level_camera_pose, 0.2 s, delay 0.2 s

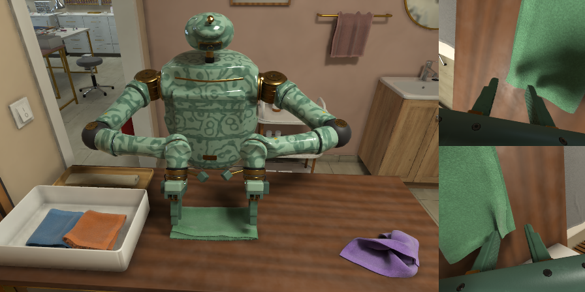R -131 628 627, -2 90 -44, -5 -44 -90, 40. L 99 627 627, -2 90 -44, 4 44 90, 43. Base. Camera 686, 0 51 86, 100 0 0
R467657407498590456495456410040 L525657407498590456504544590043 B500500500

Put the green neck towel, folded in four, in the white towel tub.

R470650408498596472478472407044 L530649407499596472493528596050
